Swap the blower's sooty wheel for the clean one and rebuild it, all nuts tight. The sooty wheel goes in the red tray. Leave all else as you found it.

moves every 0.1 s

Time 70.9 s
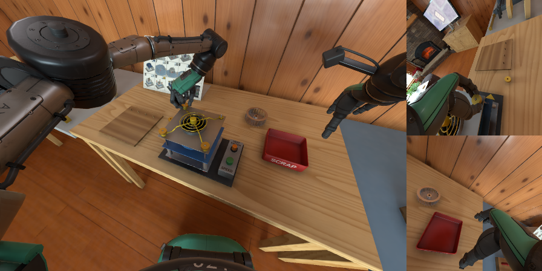C549 R591564324500600500562500579096t515488623i521606624m504606625r487607622l472604602e632533241 L485579363500600500593501537018t515471625i523438625m506437625r490457556l478458551e459520306 E504541

L500499498500475500500
L501499499500491499500t502481494i499506498
hold
L500500498500501500500
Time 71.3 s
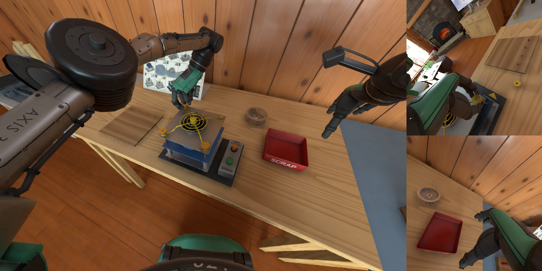C549 R591564324500600500562500579096t515488623i521606624m504606625r487607622l472604602e632533241 L485579363500600500582500557018t515470624i524438625m506437625r490457556l478458551e466521305 E504541

hold
hold
Lt501485496i499506499m500506498
Lt500494498i500502499m500502499
L500500498499502500500t500501500i500499500m500499500
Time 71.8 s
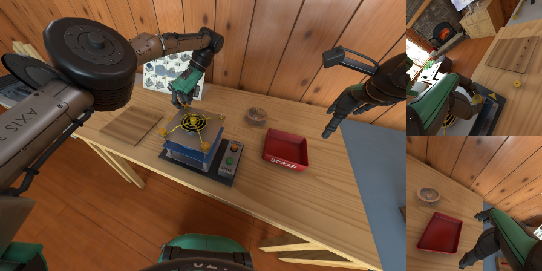C549 R591564324500600500562500579096t515488623i521606624m504606625r487607622l472604602e632533241 L485579363499600500582500557020t515471625i524437625m507436625r490457556l478458551e465521305 E504541

L500500498499504500500t500501500m500499500
L500500499500510500500t500501500i500498500m500498500
L500500500500519499500t499502500i500498500m500497500
L500500500500534500500t499505500i500495500m500495500r500500501l500500501
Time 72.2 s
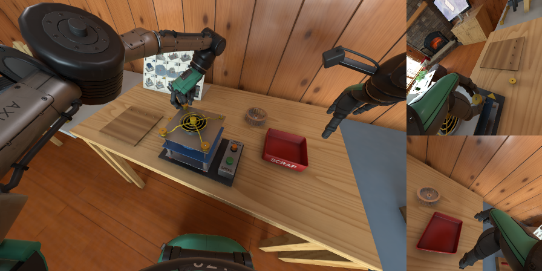C549 R591564324500600500562500579096t515488623i521606624m504606625r487607622l472604602e632533241 L485579363500600500590500544024t516473625i524435625m507434625r490457556l478458551e462518306 E504541

L500499500500547500500i500495500r500502504l500502504
L500499499500554500500m500497500r500501503l500501503
L499499499500555501500r500502506l501502505
L500499499500554501500i500499500l500500503
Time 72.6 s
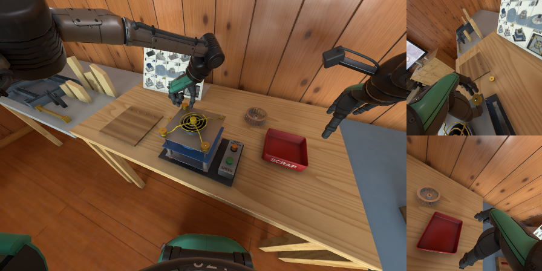C549 R591564324500600500562500579096t515488623i521606624m504606625r487607622l472604602e632533242 L485579364499600500592500461033t515478625i524430625m507430625r490459561l478460556e446506304 E504541

L500499500500554500500r500500504l500500503
L500499500500554500500r500500502l500500502
L500500499500554500500r500500502
L499500499500554500500t500499499r500500502e453503484
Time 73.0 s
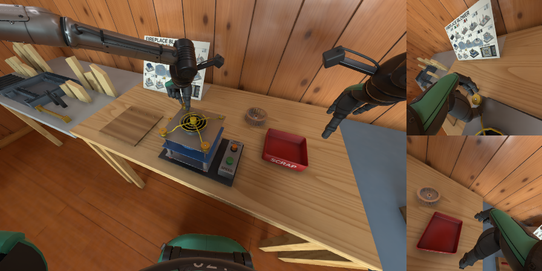C549 R591564324500600500562500579096t515488623i521606624m504606625r487607622l472604602e632533241 L485579363500600499534499406033t515478625i524429625m507430625r490459565l478460558e426503299 E504541

L499499500500554500500r500500502l501500501
L499500500500551500500e463511485
L499500501501547500500
L498500501500543500500l500501501
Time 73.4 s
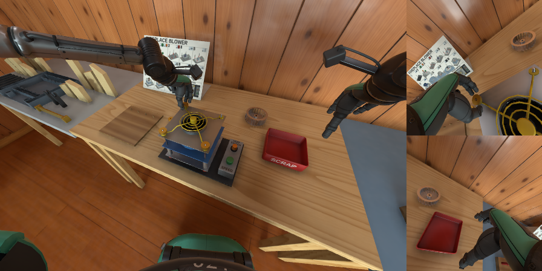C549 R591563324500600500562500579096t515488623i521606624m504606625r487607622l472604602e632533241 L485578363499600500461500408032t515477624i524429625m507430625r490459566l479460559e411507292 E504541

L498500501500540499500
L499500501500539499500
L499501502499540500500e494539506
L499501502499542500500e501549511
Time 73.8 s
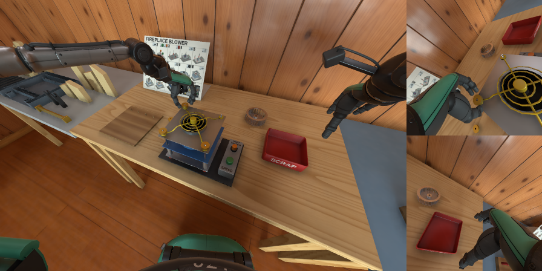C549 R591563324500600500562500579096t515488623i521606624m504606625r487607622l472604602e632533242 L485578364499600501420499440032t515477624i524429625m507430625r490459566l479461560e406518292 E504541

L498503501499545500500e512543514
L499503500499550500500
L501501500499553500500
L501501499499555501500
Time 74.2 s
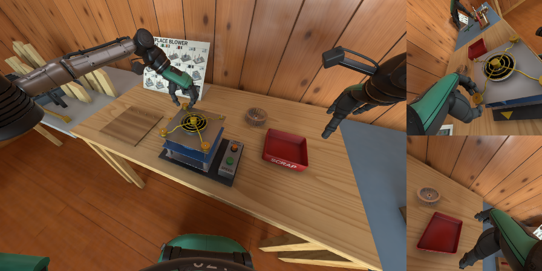C549 R591564324500600500562500579096t515488623i521606624m504606625r487607622l472604602e632533242 L485579364500600501402500519032t515477624i524429625m507430625r490459566l479461560e415532300 E504541

L501500499499554501500e561499523
L502500499499549501500
L501499499500544502500
L501499498500530502500
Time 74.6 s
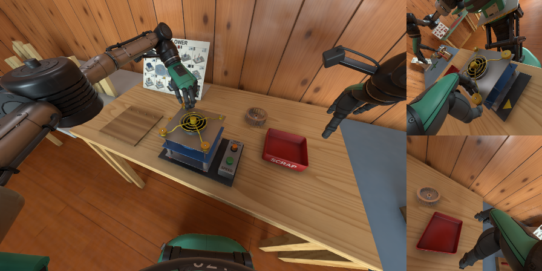C549 R591563324500600500562500579096t515488623i521606624m504606625r487607622l472604602e632533241 L485579364501600501436500577032t515477624i524429625m507430625r490459566l479461560e441531308 E504541

hold
hold
hold
Li500501500m500501500
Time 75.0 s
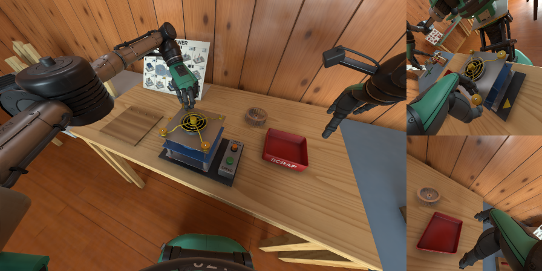C549 R591563324500600500562500579096t515488623i521606624m504606625r487607622l472604602e632533242 L485579364500600500440500580032t515477624i524429625m507430625r490459566l479461560e447531308 E504541

Lt500497500i500504500m500504500
hold
Li500504500m500504500
L499500500500499500500t500497500i500504500m500504500
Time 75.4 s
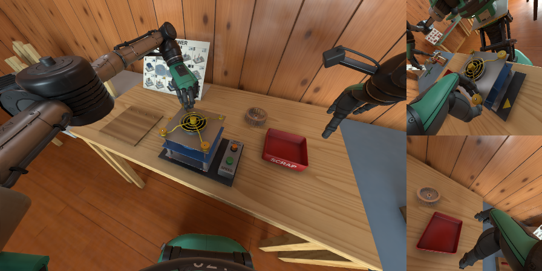C549 R591563324500600500562500579096t515488623i521606624m504606625r487607622l472604602e632533242 L485579364499600500440499580025t515474624i524434625m507434625r490459566l479461560e447531308 E504541

L499500500500497500500i500504500m500504500
L500500500500491500500i500504500m499500500
L500500501500482499500t500497501i500505500m500499500e470499497
L499500501500466499500i499500500
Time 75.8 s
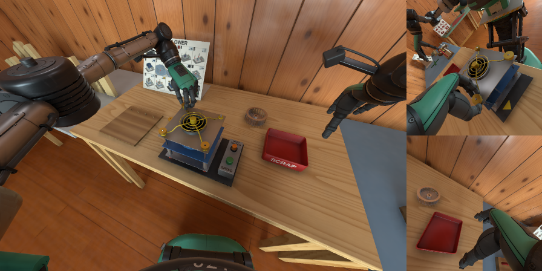C549 R591563324500600500562500579096t515488623i521606624m504606625r487607622l472604602e632533242 L485579364499600500425499566021t515472624i525437626m506434625r490459566l479461560e440531308 E504541

L499499501500452499500t500499499i499502499m500502499
L499499500500446499500t500493497i498506498m500506498r500500498l500499498e435498478
L499499500500445498500t501487495i498509497m499509497r500500497l501500497
L499499501501447498500t501486496i498510497l501500497
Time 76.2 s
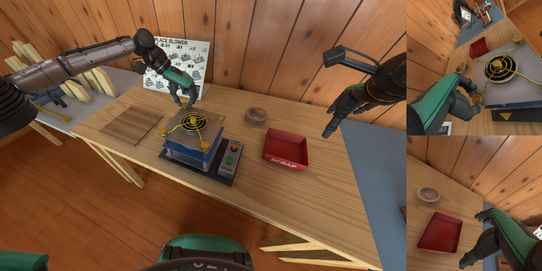C549 R591563324500600500562500579096t515488623i521606624m504606625r487607622l472604602e632533242 L485579363498600499400498503019t515470623i524437625m506435625r490459565l479461558e415530300 E504541

L499498501501449498500r500500497l501499497e466484478
L499498501501452498500r500500497l501500497
L500498501501455499500l500500498
L500498501501458499500r500500497l500500498
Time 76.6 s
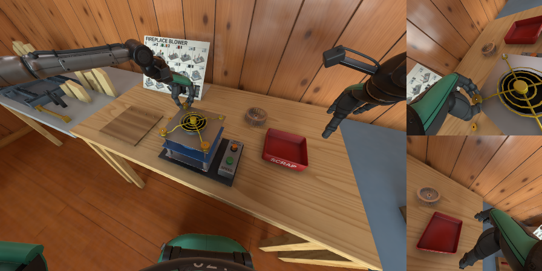C549 R591563324500600500562500579096t515488623i521606624m504606625r487607622l472604602e632533242 L485579363499600499423499437018t515470623i524437625m505437625r491460561l479461555e404523292 E504541

L500498501500458499500
L500498501500458499500r500500497l500499498
L500499501500454500500
L500499501500449500500
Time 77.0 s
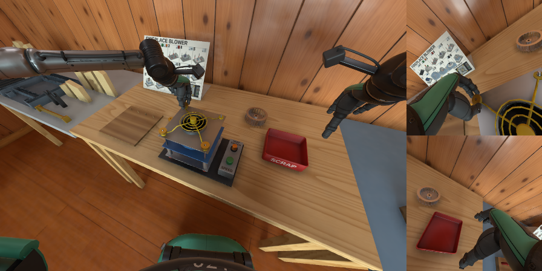C549 R591563324500600500562500579096t515488623i521606624m504606625r487607622l472604602e632533242 L485579363500600499486499401018t515470624i524437625m505437625r491460558l479460552e408518294 E504541

L500499501500446500500r499499499l500499499
L500499501500445500500e542492520
L500499500500444500500
L500499500500444500500i499507498m501505498r500499499l500499499
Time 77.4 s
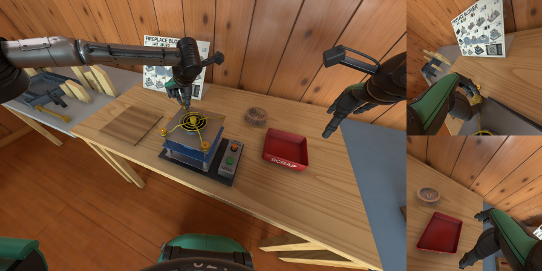C549 R591563324500600500562500579096t515488623i521606624m504606625r487607622l472604602e632533242 L485578364500600500562500422018t514471624i524438625m505437625r490459557l478459552e424515302 E504541

L500499500500445500500e550505515
L500500499499445500500e550502510
L500500499499445500500t503485496r500498499e551500506
L500500500499445500500
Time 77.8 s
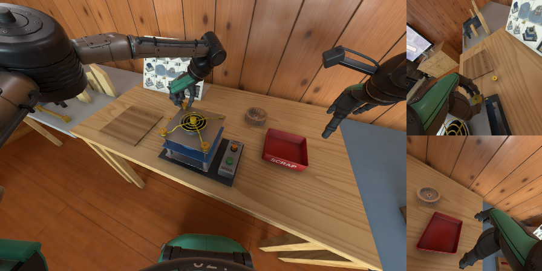C549 R591563324500600500562500579096t515488623i521606624m504606625r487607622l472604602e632533242 L485579364500600501598500482018t514471624i524438625m506437625r490458556l478458551e445516307 E504541

L500500499499449500500e543515502
L500501499499456499500e540507498
L499501499499462499500e541500494
L500499499500474499500
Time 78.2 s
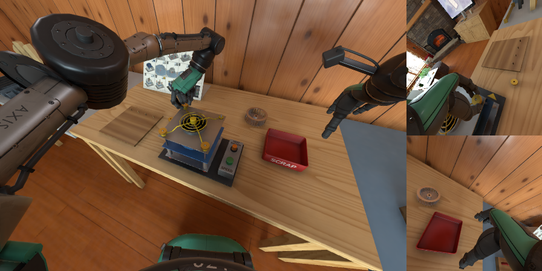C549 R591564324500600500562500579096t515488623i521606624m504606625r487607622l472604602e632533242 L485579364500600500585501553018t514470624i525438625m506437625r490457556l478458551e463520306 E504541

L501499500501489500500e513502497
Lt503487497
Lt503491498i498506498m500504499
L500500499t503492498i498505499m500503499
